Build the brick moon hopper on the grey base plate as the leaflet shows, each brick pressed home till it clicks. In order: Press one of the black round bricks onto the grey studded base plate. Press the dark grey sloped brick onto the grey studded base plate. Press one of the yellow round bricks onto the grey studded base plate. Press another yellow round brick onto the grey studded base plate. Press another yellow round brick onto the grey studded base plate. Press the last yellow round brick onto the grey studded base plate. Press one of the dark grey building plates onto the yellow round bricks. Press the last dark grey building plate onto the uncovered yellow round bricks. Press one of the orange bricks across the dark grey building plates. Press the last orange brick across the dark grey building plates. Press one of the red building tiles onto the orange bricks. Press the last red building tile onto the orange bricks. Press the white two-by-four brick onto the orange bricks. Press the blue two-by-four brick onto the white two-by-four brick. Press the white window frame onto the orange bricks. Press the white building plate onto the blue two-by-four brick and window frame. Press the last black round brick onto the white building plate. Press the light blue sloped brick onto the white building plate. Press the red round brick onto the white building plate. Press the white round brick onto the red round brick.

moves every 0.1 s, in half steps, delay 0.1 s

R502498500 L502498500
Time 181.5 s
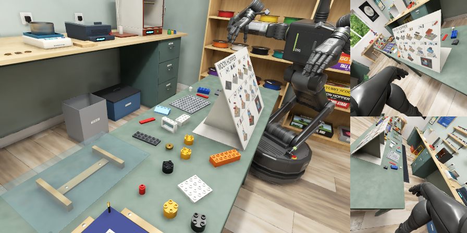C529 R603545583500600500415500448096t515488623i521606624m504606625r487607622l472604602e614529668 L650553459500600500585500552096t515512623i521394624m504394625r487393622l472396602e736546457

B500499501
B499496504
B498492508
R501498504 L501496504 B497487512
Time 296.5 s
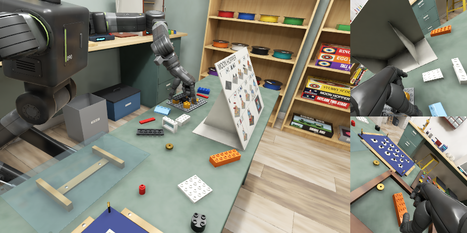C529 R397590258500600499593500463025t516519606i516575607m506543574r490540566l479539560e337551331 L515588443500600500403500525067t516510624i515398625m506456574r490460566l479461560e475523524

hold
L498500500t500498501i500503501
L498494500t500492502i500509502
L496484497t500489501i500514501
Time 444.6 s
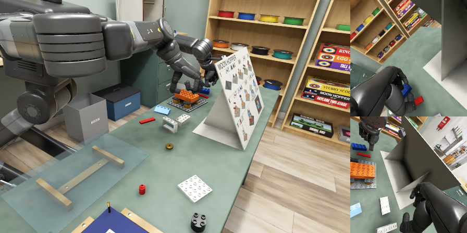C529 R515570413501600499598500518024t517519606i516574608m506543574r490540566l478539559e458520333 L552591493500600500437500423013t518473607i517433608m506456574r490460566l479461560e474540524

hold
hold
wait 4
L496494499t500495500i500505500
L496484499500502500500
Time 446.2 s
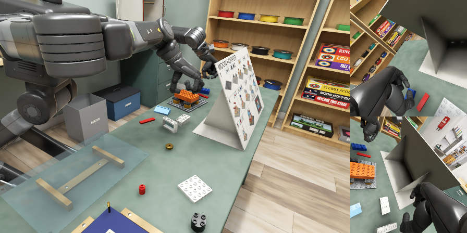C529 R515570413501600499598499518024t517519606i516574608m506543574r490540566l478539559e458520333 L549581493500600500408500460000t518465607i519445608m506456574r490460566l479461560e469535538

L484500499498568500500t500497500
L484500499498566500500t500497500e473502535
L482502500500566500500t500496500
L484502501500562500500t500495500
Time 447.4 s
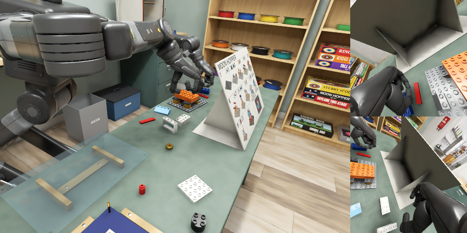C529 R515570413501600499598500518024t517519606i516574608m506543574r490540566l478539559e457520333 L544593493500600500409500542000t517460606i519449607m506456570r490460562l479461556e459541550

L496500497
hold
hold
Li500501499
hold
Lt501499499
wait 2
L498512498
L498526498
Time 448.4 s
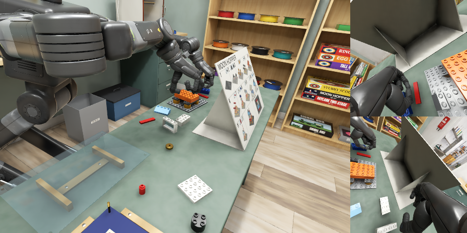C529 R515570413501600499598500518024t517519606i516574608m506543574r490540566l478539559e457520333 L544593493500600500409500542000t518461606i519449607m506456569r490459561l478460555e458542550

L498540500
L496544499e504516493
L496538497
L496528497
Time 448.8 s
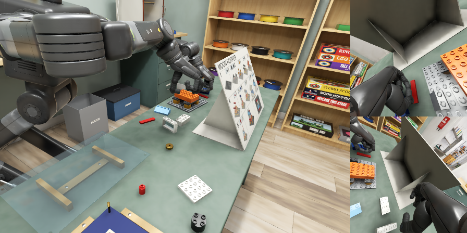C529 R515570413501600499598500518024t517519606i516574608m506543574r490540566l478539559e457520333 L545600494500600500409500542000t518461606i519449607m506456569r490459561l478460555e458544550

L496522497
L496520497t500498499
L503512496
L511510496t500497499i500502500
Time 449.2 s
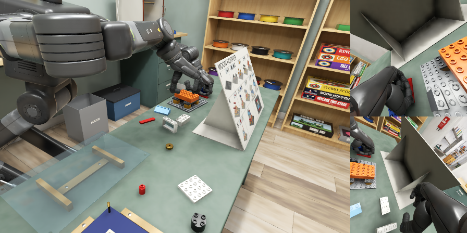C529 R515570413501600499598499518024t517519606i516574608m506543574r490540566l478539559e458520333 L545604494500600500409500542000t518461606i520450606m506456569r490459561l478460555e459546549

L527510497t500496499i500503500m500500498r500499498l500500499
L539510498m500500497l500499498
L535510499r500499498
L521508498m500499498r499499498
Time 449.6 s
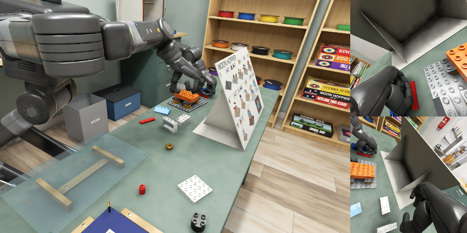C529 R515570413501600499598499518024t517519606i516574608m506543574r490540566l478539559e458520333 L550604493500600500409500542000t518461605i520450606m506456567r490458559l478459554e462546545

L509500498500500498500t501496498
L498498498t501495498
L496488497
L496476497t501496498
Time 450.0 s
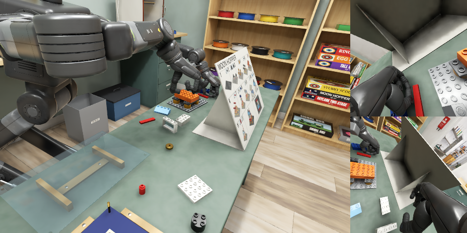C529 R515570413501600499598500518024t517519606i516574608m506543574r490540566l478539559e458520333 L553605493500600500409500542000t517461606i519450607m507455565r490457558l478459553e463547543

L498462498t500500499i500498499m500501501r500501501l501501501
L496460497t500507501i499489501m500499504r500502504l501501504
L496470497t500511501i498484500m500500505r500502506l501502506
L495488497t500511501i498486501m500500504r500501504
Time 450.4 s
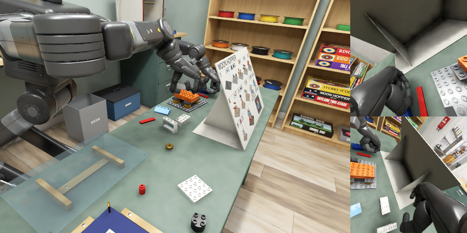C529 R515570413501600499598499518024t517519606i516574608m506543574r490540566l478539559e458520333 L554599493500600500409500542000t517462606i519447607m507456566r490459559l479460554e463544544

Lt500507500i499492500m500501505
Lm500501504r500500502l500500502
Lm500501503l500500501
L496496497t500501500r500500502
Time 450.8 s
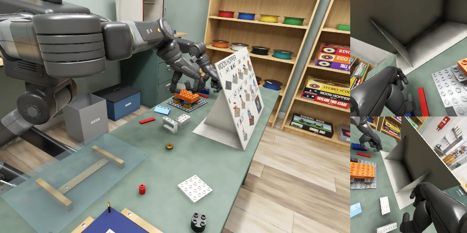C529 R515570413501600499598500518024t517519606i516574608m506543574r490540566l478539559e458520333 L553598493500600500409500542013t517473607i517433608m507456573r490460564l479461559e463544544

L496490497
L496474497500494500500
L496456497500486500500e507478497
L496450497500472500500
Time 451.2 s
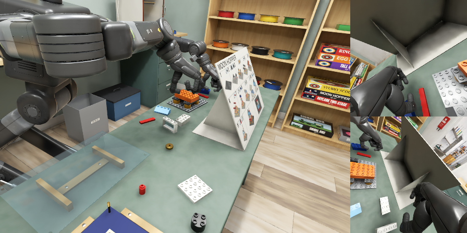C529 R515570413501600499598500518024t517519606i516574608m506543574r490540566l478539559e458520333 L553596493500600500409500541014t517474607i517432608m507457574r490460566l478461559e463543544

L494460499502456500500
L494476499502444500500
L495490497500436500500
L496500497500434500500
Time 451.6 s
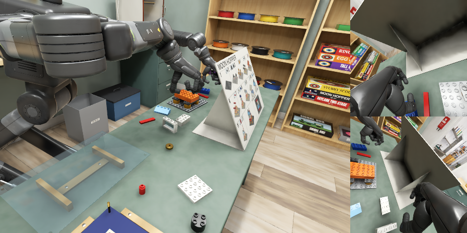C529 R515570413501600499598499518024t517519606i516574608m506543574r490540566l478539559e458520333 L553587493500600500401500515014t517474607i517432608m507457574r490460566l478461559e464538544

L497500495500432500500
L496500497500432500500e527498454
L495500497500432500500
L495500497502434500500
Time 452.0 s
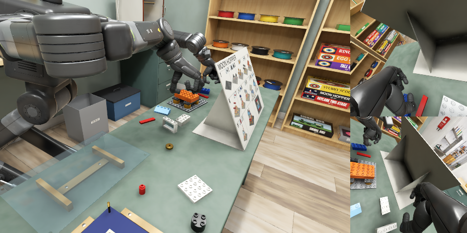C529 R515570413501600499598500518024t517519606i516574608m506543574r490540566l478539559e458520333 L553587493500600499405500468014t517474607i517432608m507457574r490460566l478461559e468537538

L495502497502436500500
L495502497500446500500
L496504499500460500500
L496510499500474500500
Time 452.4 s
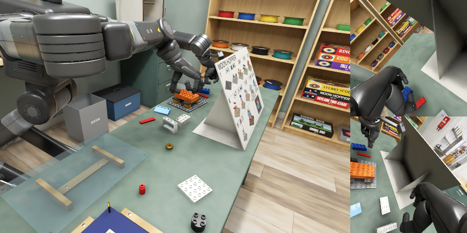C529 R515570413501600499598500518024t517519606i516574608m506543574r490540566l478539559e458520333 L553587493500600500427500431014t517474607i517432608m507457574r490460566l478461559e473538528

L496516497
L496520497
L496516497502500500500e502504490
L496510497
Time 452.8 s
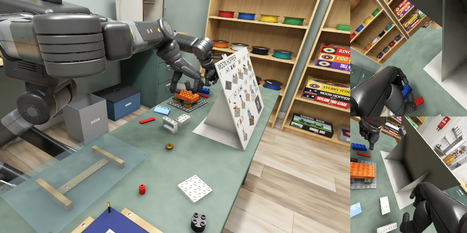C529 R515570413501600499598500518024t517519606i516574608m506543574r490540566l478539559e458520333 L553590493500600500436500423014t517474607i517432608m507457574r490460566l478461559e474539525

L496504497500500500500
hold
hold
hold
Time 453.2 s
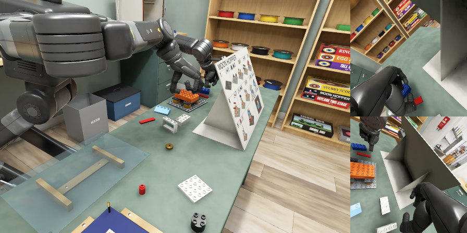C529 R515570413501600499598499518024t517519606i516574608m506543574r490540566l478539559e458520333 L552591493500600500436500423014t517474607i517432608m507457574r490460566l478461559e474539525

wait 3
L498492500t500495500i500505500
L496482499500502500500
L494464499500510500500i500505500
L492452498500520500500t500498500i501505500
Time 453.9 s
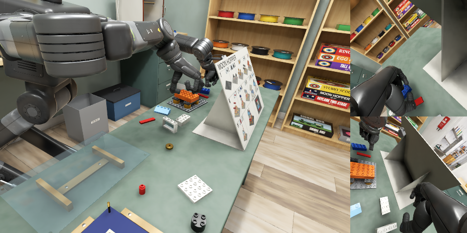C529 R515570413501600499598500518024t517519606i516574608m506543574r490540566l478539559e458520333 L553590493500600500435500424009t517470607i518436608m507457574r490460566l478461559e474538525

L490454498500536500500i501505500
L486468499500552500500t500498500i501505500
L484484499500562500500t500497500i500505500e472494558
L484494499500566500500t500497500i500505500e470498557
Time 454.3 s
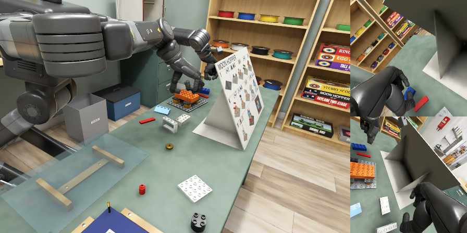C529 R515570413501600499598499518024t517519606i516574608m506543574r490540566l478539559e457520333 L551581493500600500420500440004t517468607i519442608m507457574r490460566l478461559e472535532

L482500498500568500500t500497500i500505500e469504553
L482502498500568500500t500497500i501505500e468508549
L482500498498568500500t500497500e469508543
L484500499498568500500t500496499e473508535
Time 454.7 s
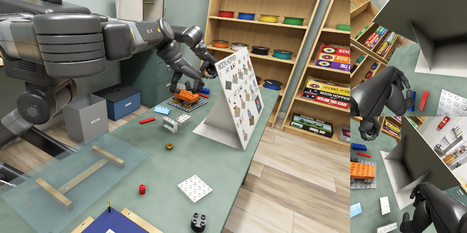C529 R515570413501600499598500518024t517519606i516574608m506543574r490540566l478539559e458520333 L548581493500600501401500483000t517464607i519447608m507457574r490460566l478461559e465534543

L484500499500566500500t500496499
L484504499500562500500t500495499
L486514499500548500500t500495500i500500499
L490528500500532500500t500499499i500503498
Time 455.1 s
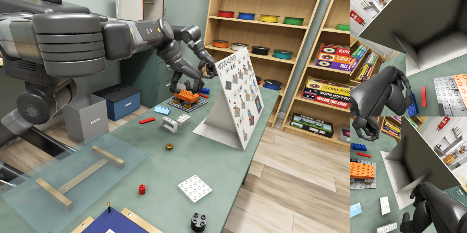C529 R515570413501600499598499518024t517519606i516574608m506543574r490540566l478539559e457520333 L545581493500600500404500528000t517461607i519449609m507457574r490460566l478461559e460535550

L494548499500518500500t500499499m500500497r500500498l500499498
L496558497t501499498r500500497l501500497
L495550497m500500497l501500497
L496530497m500500497r500500497l501500498
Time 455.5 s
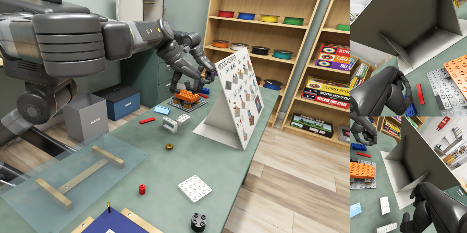C529 R515570413501600499598500518024t517519606i516574608m506543574r490540566l478539559e457520333 L545589494500600500410500543000t517460607i519449608m507457572r490460564l478461558e459539551

L496514497r500499498l500499498
Lr500499498
hold
hold
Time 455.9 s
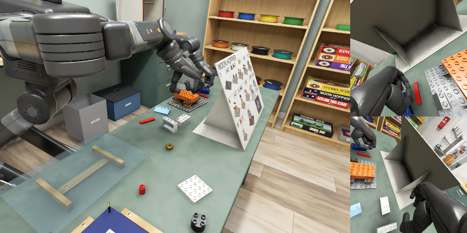C529 R515570413501600499598499518024t517519606i516574608m506543574r490540566l478539559e457520333 L545593494500600500410500543000t518461606i519449608m507457569r490459561l479460555e459541550

hold
hold
Lt500498499i500502499
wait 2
L498514500
L498528500i501501499
L496540499e504516493
L496542497t500499499e504516493
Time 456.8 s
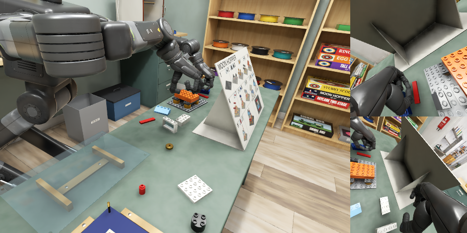C529 R515570413501600499598500518024t517519606i516574608m506543574r490540566l478539559e457520333 L545597494500600500410500543000t517461606i520449608m507457569r490459561l479460555e459542550

L496536497
L496530497
L496522497
L496518497
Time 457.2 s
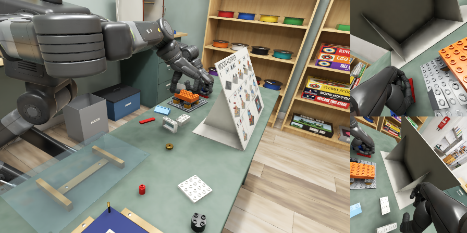C529 R515570413501600499598500518024t517519606i516574608m506543574r490540566l478539559e458520333 L545604494500600500410500543000t517461606i520449608m507457569r490459561l479460555e459545550

L502512498
L511510498t501497499i500502499
L527510497t501496499m500499498r500499499l500500499
L539510498i500502500r500499498l500499498
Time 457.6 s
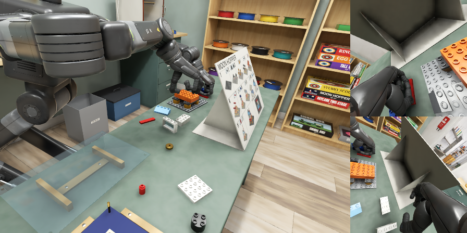C529 R515570413501600499598499518024t517519606i516574608m506543574r490540566l478539559e458520333 L547604494500600499410500543000t517461605i520450606m507457569r490459561l478460555e459546549

L533510496m500500497r500499498
L521508498i500503499m500500498r500499498
L509498498m500500498l500500499
L500496498
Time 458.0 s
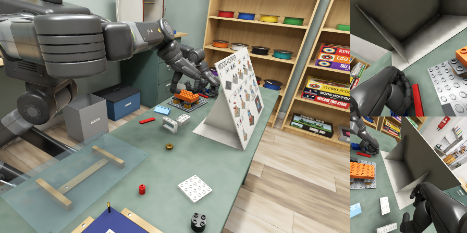C529 R515570413500600499598500518024t517519606i516574608m506543574r490540566l478539559e458520333 L553606494499600500410500543000t517461606i520450607m507456565r490458558l478459553e463547543

L496488497r500500499
L496476497
L496464497t501500500i500498500m500500502r500501501l501500501
L496458497t500507501i498489501r500502504l501502503
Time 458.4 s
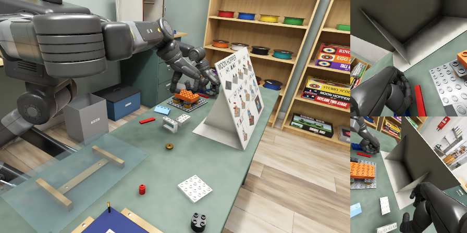C529 R515570413501600499598500518024t517519606i516574608m506543574r490540566l478539559e458520333 L554603494500600500410500543000t517461606i520450607m507456565r490458557l478459552e463546543

L496470497t500511501i498484500m499501507r500502507l501502506
Lt499512500i498486500m499500505r500501506
Lm500500504r500500504
L496500497t500503500m500500502r500500502l500500502
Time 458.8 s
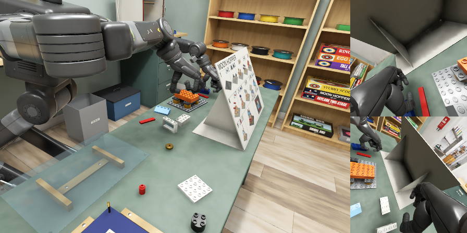C529 R515570413501600499598499518024t517519606i516574608m506543574r490540566l478539559e458520333 L554598494500600500410500543012t517472606i517434607m506456571r490460564l479461558e464544544

Lm500500503
L496494497
L496488497
L496474497500494500500e503486496
L496458499500486500500
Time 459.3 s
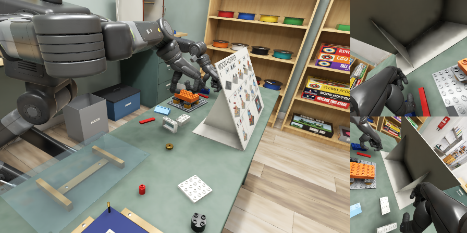C529 R515570413501600499598500518024t517519606i516574608m506543574r490540566l478539559e458520333 L554597494500600500410500543014t517473607i517432608m506456574r490460566l479461560e464543544

L496452499500472498500
L495460497500456500500
L495476497500444500500
L495490497502438500500
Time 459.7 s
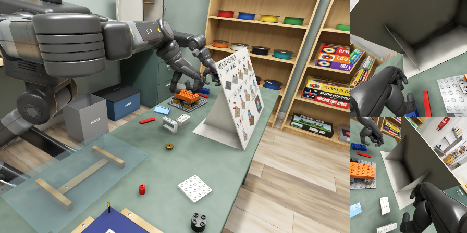C529 R515570413501600499598499518024t517519606i516574608m506543574r490540566l478539559e457520333 L554588494500600500403500526014t517473607i517432608m506456574r490460566l479461560e464538545

L495500497502434500500
L497500495500432500500e524498462
L496500497500432500500
L494500499500432500500
